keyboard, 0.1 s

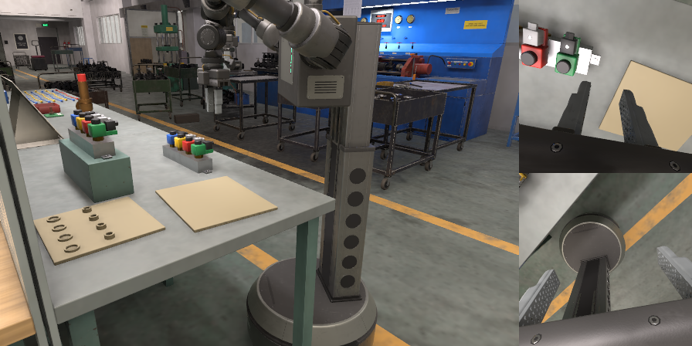R -129 89 1495, 0 100 0, -13 0 99, 110. L -141 192 1143, -1 100 0, 65 0 -76, 34. Base. Camera 1253, 0 33 94, 100 0 0

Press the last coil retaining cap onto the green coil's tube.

L> r1
